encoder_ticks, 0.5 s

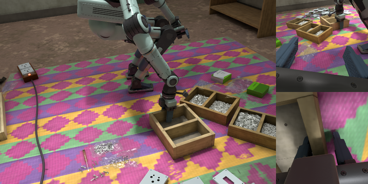R joints 80 105 48 62 64 -37 -5, 90 -434 27, -10 -3 -99, -24 97 0, 46. L joints 31 108 15 17 31 95 18, 309 117 236, -10 -98 -14, -96 14 -26, 94. Torso joints 7. Camera -115 -1442 829, 6 85 -53, 99 -12 -8
2953,3238,2592,2757,2777,1629,1994,46,2406,3278,2222,2240,2405,3128,2249,94,7

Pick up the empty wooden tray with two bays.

2953,3238,2591,2756,2778,1630,1993,10,2406,3278,2222,2239,2405,3128,2249,94,7
